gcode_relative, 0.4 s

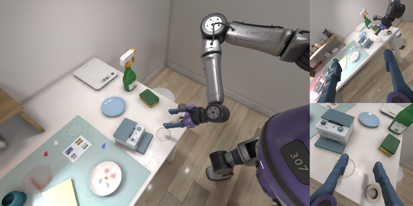R 483 -277 82, 68 -37 -63, -49 -87 0, 60. L 425 142 299, 45 -82 -36, -88 -33 -34, 100. Camera 616 71 695, -11 -58 -81, -99 15 2

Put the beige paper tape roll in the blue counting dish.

T1 G91 G1 X-68.3 Y-12.2 Z-11.7 A0.6 B0.5 C1.5 S70.5
